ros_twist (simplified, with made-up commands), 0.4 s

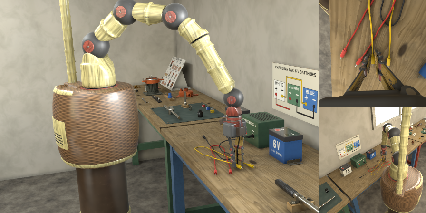R 392 -541 29, 0 -3 -100, 100 -4 0, 11. Base. Camera -697 -1695 643, 52 83 -22, 84 -54 -6

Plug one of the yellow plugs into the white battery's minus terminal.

twist: {linear: {x: 0.054, y: 0.059, z: 0.135}, angular: {x: 0.33, y: -0.23, z: -0.23}}
gripper: {position: 0.000}
cmd_vel: {linear: {x: 0.000, y: 0.000}, angular: {z: 0.000}}
